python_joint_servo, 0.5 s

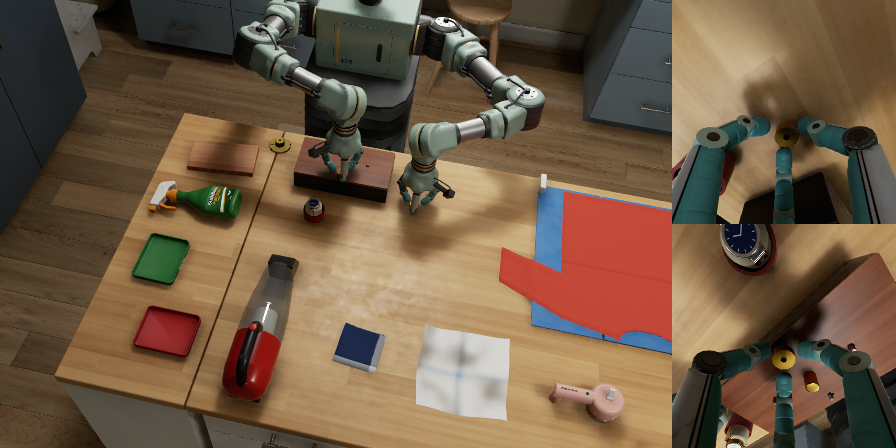R joints 114 6 -102 81 -98 103 23, 497 31 85, 0 0 -100, -96 -29 0, 33, tips 0 -24 147, 21 12 147, -21 12 147. L joints 102 43 -95 100 -117 111 19, 504 232 18, 0 0 -100, 100 -2 0, 33, tips 0 25 147, 21 -13 146, -21 -12 146. Torso joints 266. Base. Camera 1658 226 1439, -59 -10 -80, -22 98 3
right.servo_j([1.987, 0.102, -1.776, 1.414, -1.704, 1.798, 0.397])
right.gripper.move(0.033)
right.move_thumb(0.000, -0.024, 0.147)
right.move_index(0.021, 0.012, 0.147)
right.move_middle(-0.021, 0.012, 0.147)
left.servo_j([1.775, 0.759, -1.662, 1.749, -2.050, 1.939, 0.336])
left.gripper.move(0.033)
left.move_thumb(0.000, 0.025, 0.147)
left.move_index(0.021, -0.013, 0.146)
left.move_middle(-0.021, -0.012, 0.146)
torso.move(0.266)
base.move(0.000, 0.000, 0.000)

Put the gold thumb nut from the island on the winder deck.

right.servo_j([2.010, 0.098, -1.811, 1.415, -1.658, 1.761, -0.801])
right.gripper.move(0.032)
right.move_thumb(0.000, -0.023, 0.146)
right.move_index(0.021, 0.012, 0.146)
left.move_index(0.021, -0.012, 0.146)
